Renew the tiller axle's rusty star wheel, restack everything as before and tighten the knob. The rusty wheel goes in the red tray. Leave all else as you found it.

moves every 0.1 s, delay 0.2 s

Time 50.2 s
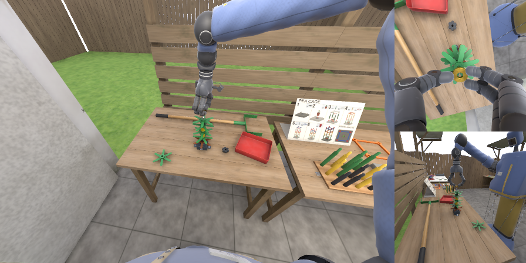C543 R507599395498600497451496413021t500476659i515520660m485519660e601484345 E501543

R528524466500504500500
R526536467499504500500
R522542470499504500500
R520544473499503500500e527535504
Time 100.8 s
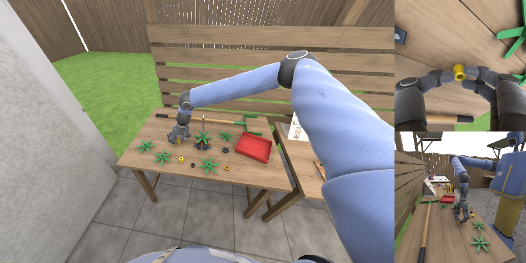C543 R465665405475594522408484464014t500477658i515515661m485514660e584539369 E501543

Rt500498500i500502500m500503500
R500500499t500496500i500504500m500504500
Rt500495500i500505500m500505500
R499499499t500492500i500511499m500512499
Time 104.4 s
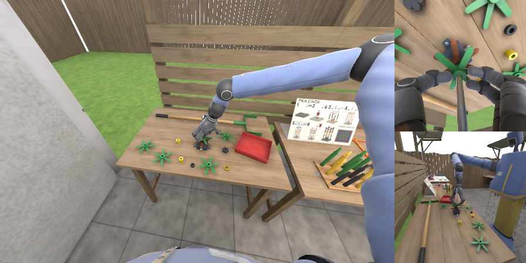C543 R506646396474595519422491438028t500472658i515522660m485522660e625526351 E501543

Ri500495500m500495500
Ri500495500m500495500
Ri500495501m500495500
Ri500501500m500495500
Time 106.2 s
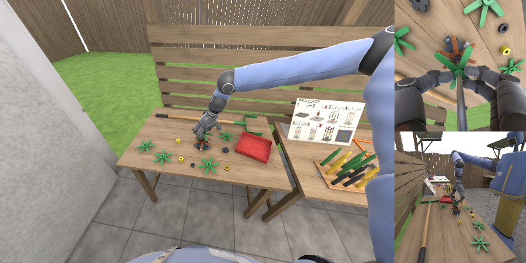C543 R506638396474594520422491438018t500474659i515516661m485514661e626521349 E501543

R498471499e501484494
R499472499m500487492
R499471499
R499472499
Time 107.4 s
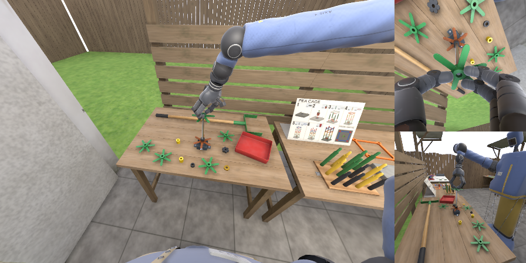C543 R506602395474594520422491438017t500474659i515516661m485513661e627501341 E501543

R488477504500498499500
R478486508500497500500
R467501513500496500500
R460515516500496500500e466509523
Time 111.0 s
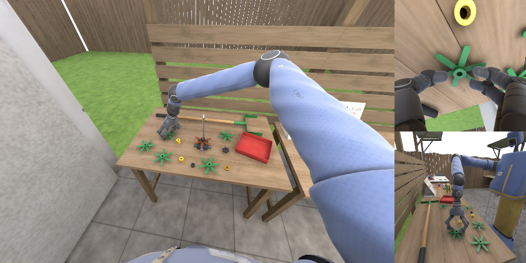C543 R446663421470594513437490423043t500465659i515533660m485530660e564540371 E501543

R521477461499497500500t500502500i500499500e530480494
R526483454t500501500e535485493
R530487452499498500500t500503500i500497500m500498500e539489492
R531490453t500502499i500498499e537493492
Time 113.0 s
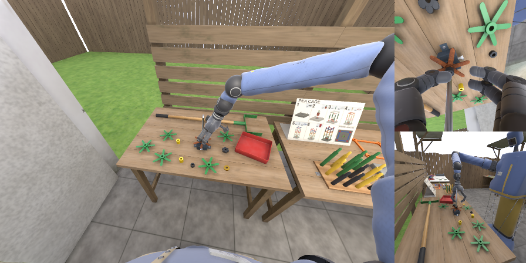C543 R509643389466594504452487414033t500471659i515528661m485527660e631522346 E501543

R493518508501499500500t500504500i500495500m500495500
R495513502t500505500
R497507500t500505500i500494500m500494500
Rt500503500i500494500m500494500
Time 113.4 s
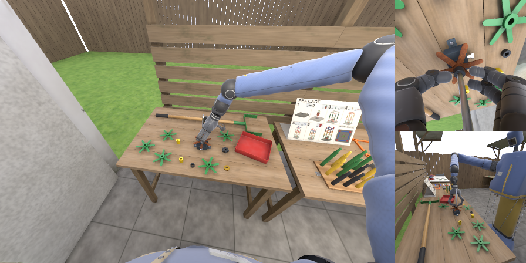C543 R507650395466594503454486412032t500472659i515527661m485527660e627526350 E501543

R498500499500500500500t500502500i500494500m500494500
Rt500502500i500494500m500494500
R499499499t500503500i500494500m500494500
Rt500504500i500494500m500494500
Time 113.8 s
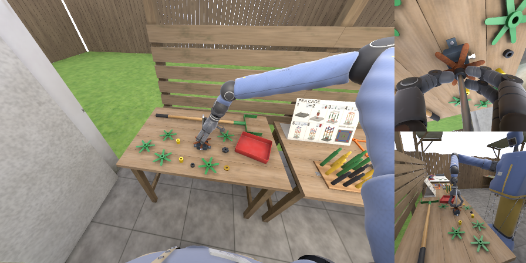C543 R506652396466594503454487412019t500477659i515519661m485519661e626528351 E501543

Rt500499500i500498500m500494500
Ri500500499m500498500
Rt500503498i500496498m500498498
Rt500507497i500495497m500497497
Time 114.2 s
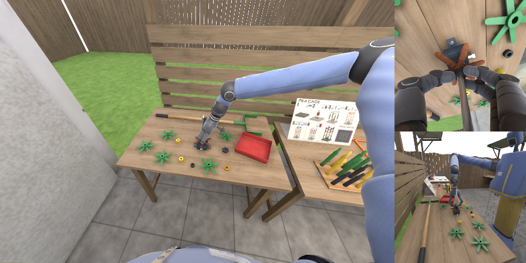C543 R506652396466594503454487412014t500478659i515515661m485513661e626528351 E501543

hold
hold
R499496499
R499491499e499494499
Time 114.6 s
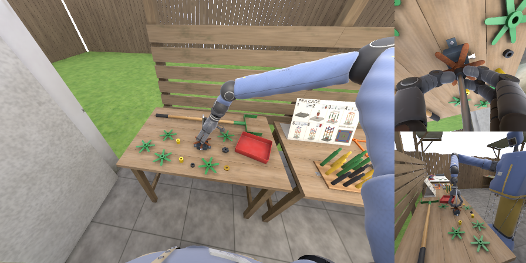C543 R506652396466594503454487412013t500479659i515515661m485514661e626528351 E501543

R499483499i500494497m500496497
R499476499
R499470499
R499467499
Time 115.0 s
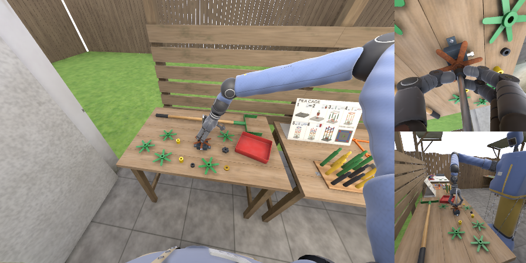C543 R506649396466594504454487412013t500479659i515515661m485514661e626525350 E501543

R499466499e500482494
R499466499e501480493
R498467499
R498467500m500495497
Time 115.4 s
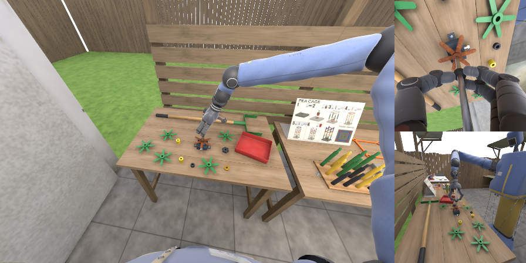C543 R506634396466594504454487412013t500479659i515515661m485514660e628518347 E501543

R499467500t500506497i500494497
R498466499t500507497m500494497
R498467499i500493496e499482493
R498466500
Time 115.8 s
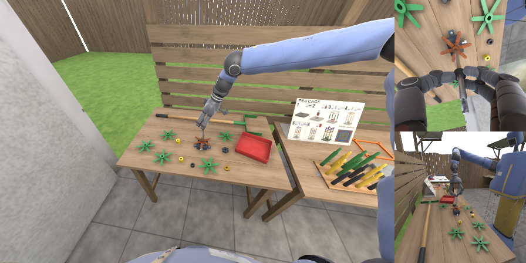C543 R506620396466594504454487412013t500479659i515515661m485514660e629511344 E501543

R498466500
R498466500
R498467500500499500500
R497469501500498500500e497485494
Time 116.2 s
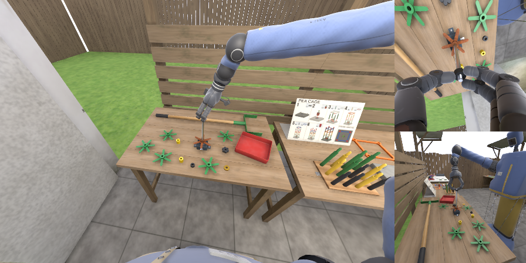C543 R506607396466594504454487412013t500479659i515515661m485514661e629503341 E501543

R492476507499494500500
R486485514499490499500
R478503522499488499500
R473519527500487500500
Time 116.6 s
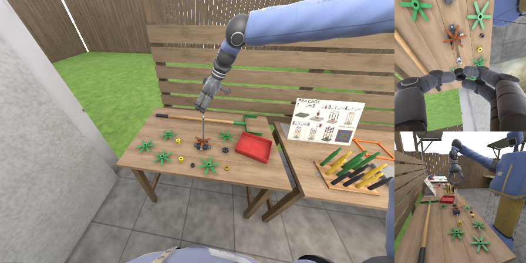C543 R504595398466594501460486410013t500479659i515515661m485514661e627496339 E501543

R474535527500488500500
R478543524500489500500e465520526
R481546521500491500500
R482548519501492500500
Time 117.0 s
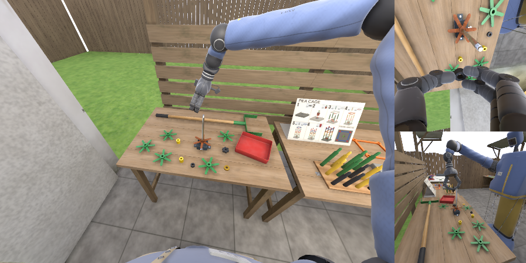C543 R496603408467594494475485404013t500479659i515515661m485514661e612499348 E501543

R482550518501492500500
R483551518501492500500e468530521
R483550519501492500500e466529519
R484550519501492500500e464531518
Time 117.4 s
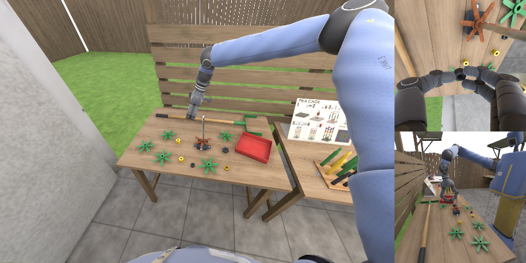C543 R487626417468594488490484402013t500479659i515515661m485514661e598509358 E501543

R484550519501491500500e462533517
R485549518501491500500e461533515
R488547513501492500500
R492541508501493500500
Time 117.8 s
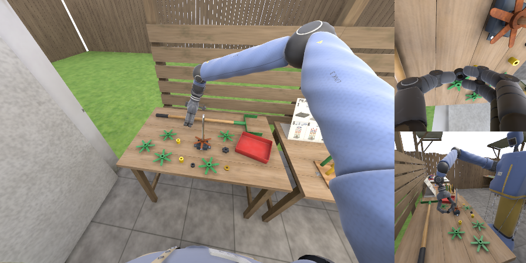C543 R481648426470594484503484401013t500479659i515515661m485514661e583521366 E501543

R497534503
R499526499501499500500
R500517498m500493496
R499509499t500505498i500495497m500495497
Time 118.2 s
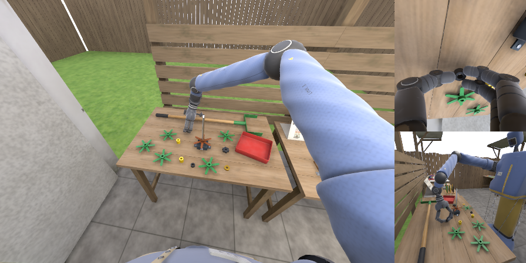C543 R478664429472594481511484402013t500479659i515515661m485514661e572532369 E501543

R499503500t500502499i500498499m500498499
R499501500t500499500i500501500m500501500
Rt500498500i500502500m500502500
Rt500496500i500504500m500504500
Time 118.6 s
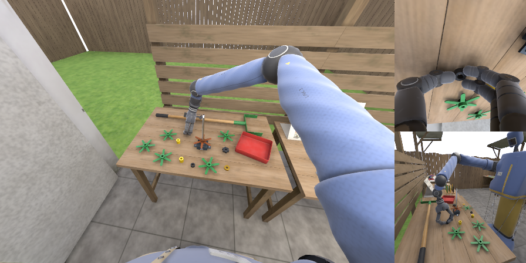C543 R478668429471594482511484402013t500479659i515515660m485514661e571536370 E501543

Rt500495500i500505500m500505500
Rt500492501i500511500m500512500
Rt500495500
hold
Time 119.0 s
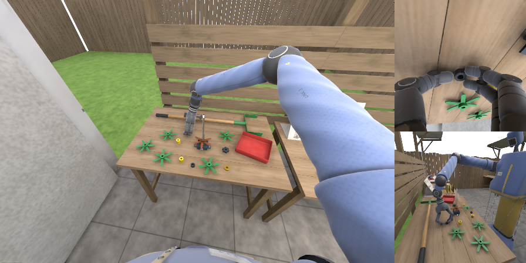C543 R478669429471594482511484402020t500475659i515518661m485517661e571536370 E501543

hold
hold
R499493499t500498500i500503499m500503499
R500485499
R505476499500501500500
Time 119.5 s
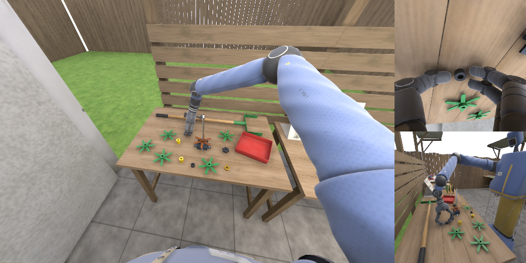C543 R478669429471594482511485402034t500470659i515527661m485527661e571536370 E501543

R512471499500503500500i500501500m500501500
R527472499501505500500
R541477499501506499500e536484491
R549481496500506500500e543485488
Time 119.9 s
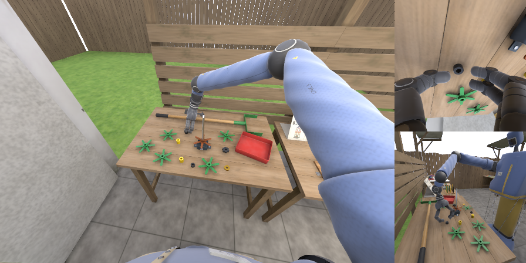C543 R480662429471594483510485402038t500469659i515530660m485530660e576531369 E501543

R551485492500506500500
R551488486501506500500
R549489479501506500500
R544490471500506500500
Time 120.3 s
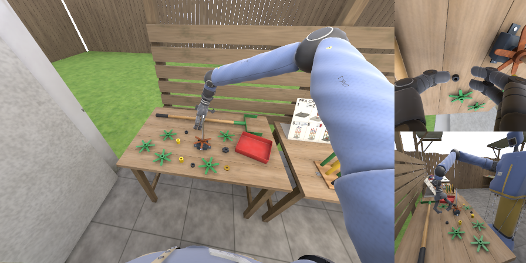C543 R500652428470594487500486401039t500468659i515530660m485530660e595523363 E501543

R537490464500507499500e549493476
R525490457501508499500e543492476
R511490453501508500500e537495478
R496493455500508500500e523500486
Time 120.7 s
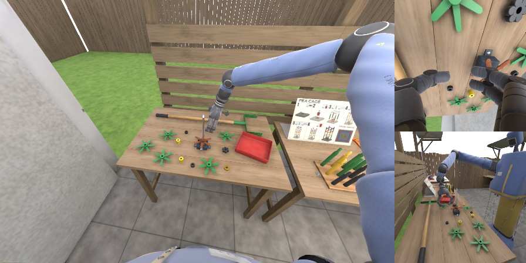C543 R519649417469595492490488401039t500468659i515530660m485530660e618520353 E501543

R484495463500508500500
R476498472501508500500
R474502481501508500500
R473508490501508500500
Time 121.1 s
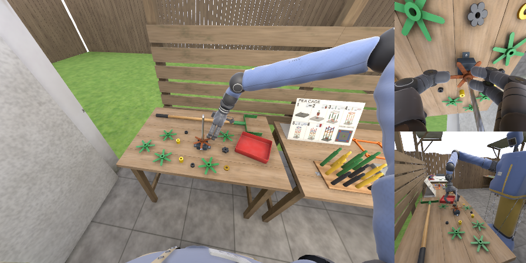C543 R520646401468595497479490403039t500468659i515530660m485530660e629518346 E501543

R476514497501508500500
R483517500500506500500e487513511
R490515501500503500500
R495511501
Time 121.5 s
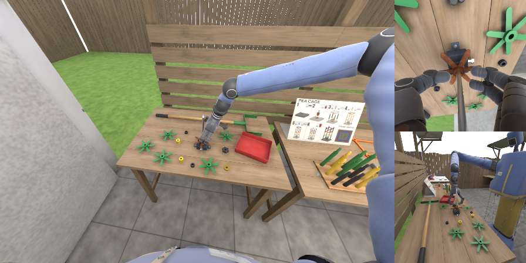C543 R509650395468595503466492406039t500468659i515530660m485530660e626522350 E501543

R498507500t500505500i500496500m500496500
Rt500506500i500495500m500495500
R499500499m500495500
Ri500495500m500495500
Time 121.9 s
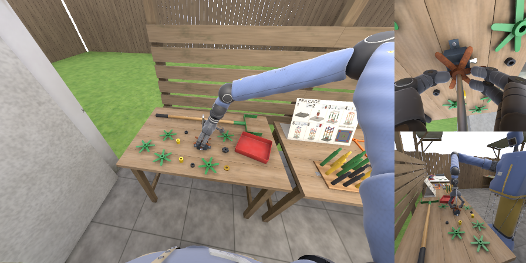C543 R506655395468595504464491407039t500469659i515530660m485530660e623525352 E501543

Rt500497500i500495500m500495500
Rm500495500
Ri500495500m500495500
Ri500495500m500495500
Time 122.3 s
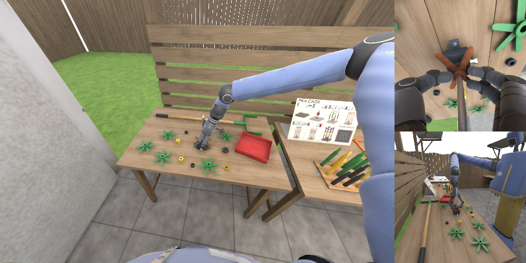C543 R506655396468595504464492407027t500473658i515523660m485523660e623526352 E501543

Rm500495500
Ri500496500m500495500
Ri500496500m500495500
Ri500500501m500495500
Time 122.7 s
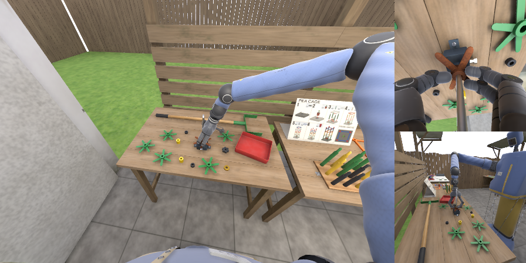C543 R506655395468595504464492407024t500471658i515518660m485518660e623526352 E501543

Rt500503501m500499500
Rt500508499i500497499m500497498
Rt500513496i500493496m500493495
Rt500515493i500489494m500489493
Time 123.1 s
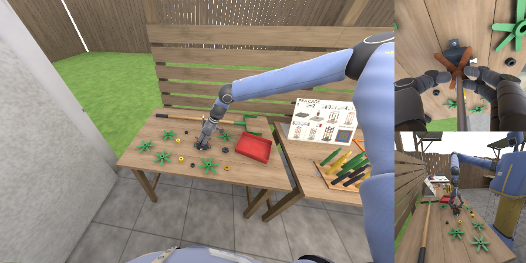C543 R506655396468595504464492407021t500472658i515516660m485514661e623526352 E501543

Rm500488493
R499499499t500516493i500486493m500486492
R499496499m500486493
R499492499t500514494i500488494m500487493
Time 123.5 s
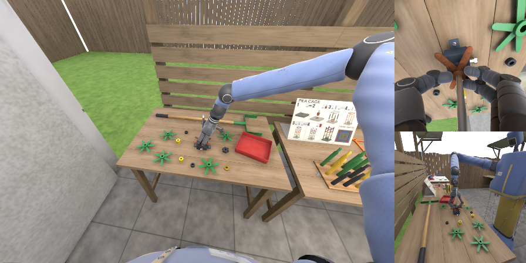C543 R506655396468595504464492407019t500474658i515517660m485515661e623526352 E501543

R499484499t500511495i500490495m500489494
R499477499
R499472499i500489495e504485494
R499472499t500513494i500488494m500488493e503484494
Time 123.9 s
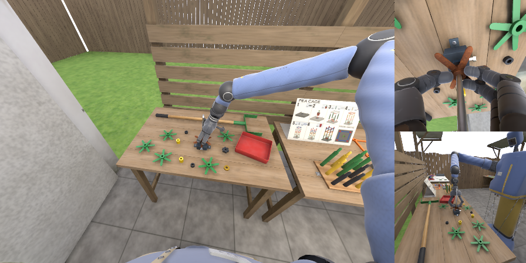C543 R506653395468595504464491407018t500475659i515517661m485515661e623524351 E501543

R499472499t500514493i500487493m500488492e503485494
R499473499t500515493e504487494
R499472499e503486494
R499471499e502486494
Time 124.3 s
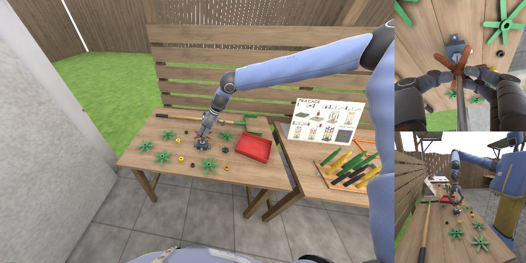C543 R506642395468595504464492407018t500474659i515516661m485513661e624517349 E501543

R499471499e504486493
R499472499e504487493
R499473499e502487494
R498471499e502488494
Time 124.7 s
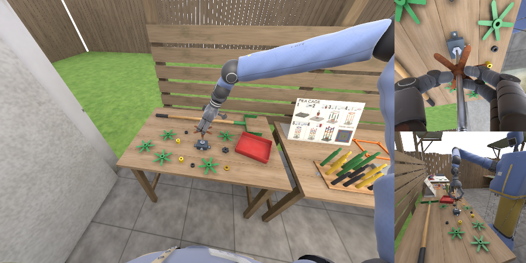C543 R506629395468595504464492407017t500475659i515516661m485513661e625511346 E501543

R498472499e503487493
R499471499e502487493
R499472499e502487493
R499472499e502488493
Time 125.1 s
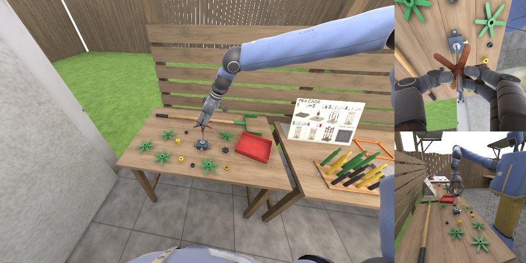C543 R506617395468595504464492407017t500475659i515516661m485513661e626504343 E501543

R499472499e501488493
R499472499e501488493
R498472499e500488494
R498472499e501489494
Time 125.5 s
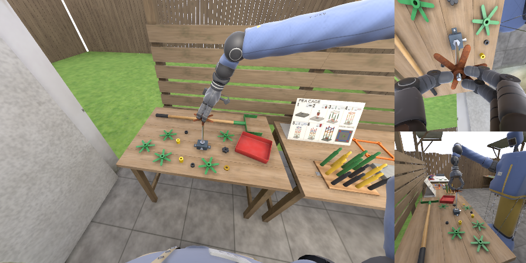C543 R506608395468595504464492407017t500475659i515517661m485513661e626498340 E501543

R501473499500498500500e502489493
R506475499500495500500e504490491
R518481499500491500500e512493488
R532489498500488500500e519498485
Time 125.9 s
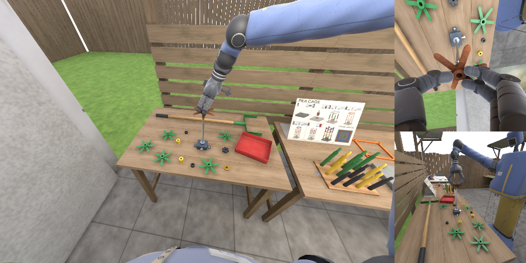C543 R507595395468595503466492406017t500475659i515517661m485513661e627493337 E501543

R544503498500487500500e526504483
R548515497500487500500e526510485
R548523497499488500500e526514487
R547527497499489500500e523515489
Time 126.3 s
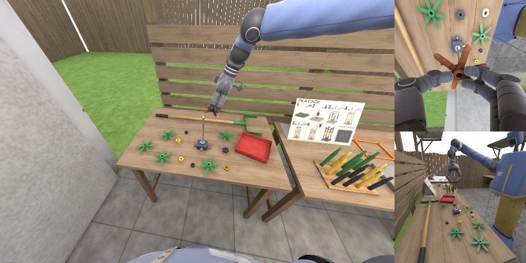C543 R522594395467595498482492402017t500475659i515517661m485513661e634491330 E501543

R545530497500491499500e522515489
R545531497500492499500e521516490
R545530497500492499500e519515490
R545530497500492499500e522523491
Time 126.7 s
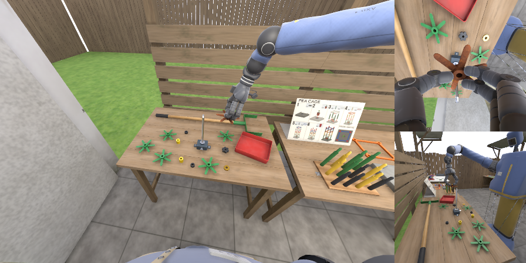C543 R542606394468594492498491400017t500475659i515517661m485513661e645497325 E501543

R544529497500492499500e524530492
R545529497500493499500t500515492i500486492m500489493e524534492
R546529497500493499500e522532491
R545529497500492499500e518525491
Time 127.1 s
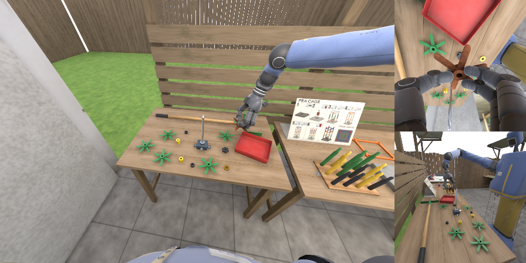C543 R561620393469594489509491401017t500475659i515517661m485513661e654506321 E501543

R544529497500492500500e516523491
R542530497500492499500e515527493
R538532497500492499500e510524497
R530531498500492499500e504515501
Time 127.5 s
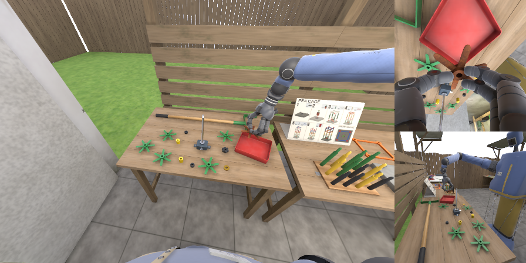C543 R581633392470594485521491403017t500475659i515517661m485513661e662518316 E501543

R518524499500493499500e499510505
R507516499501495499500e498507505
R501507499e498502503
Re499502502
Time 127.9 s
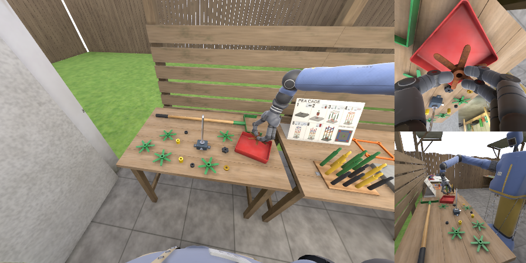C543 R592645392472594482530491405017t500475659i515517661m485513661e665525316 E501543

hold
hold
R497505500
R495513501
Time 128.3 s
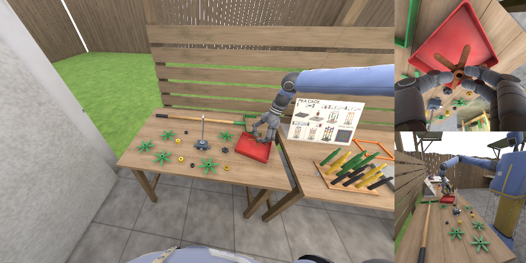C543 R592647392473595482532491406017t500475659i515517661m485513661e665526316 E501543

R495523501e497521509
R496528500e499528508
R498530499
R499525499
